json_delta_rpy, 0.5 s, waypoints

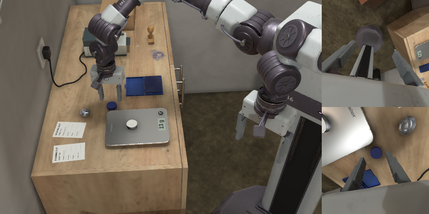R 280 -629 47, 0 0 -100, 57 -82 0, 55. L 308 -31 266, 0 0 -100, 0 -100 0, 104. Camera 910 193 971, -53 -49 -69, -66 75 -1

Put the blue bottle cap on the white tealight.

{"right": {"position": {"x": -2.1, "y": -3.6, "z": -36.2}}, "left": {"position": {"x": 0.1, "y": -0.1, "z": -0.1}, "rotation": {"roll": -0.1, "pitch": -0.1, "yaw": 0.0}}}
